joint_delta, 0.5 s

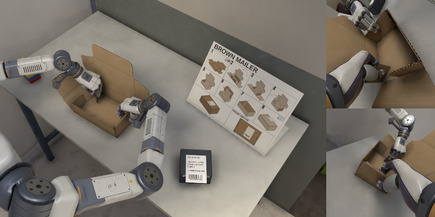R joints 55 21 -60 63 101 -69 -73, 578 -24 60, -2 21 -98, -12 97 21, 11, tips 16 40 121, 23 66 125, 6 65 124, -10 44 56, -22 42 51. L joints 48 43 -58 84 81 -52 -52, 596 184 45, 21 5 -98, -27 96 -1, 0, tips 18 -45 123, 16 -56 126, 7 -46 60, -10 -43 56, -22 -42 50. Torso joints 727. Base. Camera -1 -675 1219, 48 38 -79, 63 -78 0

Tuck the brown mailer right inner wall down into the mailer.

R479472516424520499427489t500503500i500498500m500498499r500500501l501500501 L499481496455518491474500t501474487i506530485m500501503r500500500l500500500 T499
